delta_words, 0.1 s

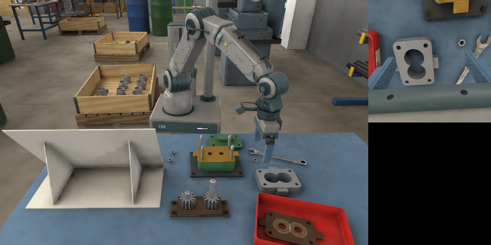R 253 512 698, -1 100 0, 0 0 100, 108. Base. Camera 635, -1 51 86, 100 1 0

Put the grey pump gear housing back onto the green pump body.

R right 43 down 25 near 20 tipaway 0 B500500500
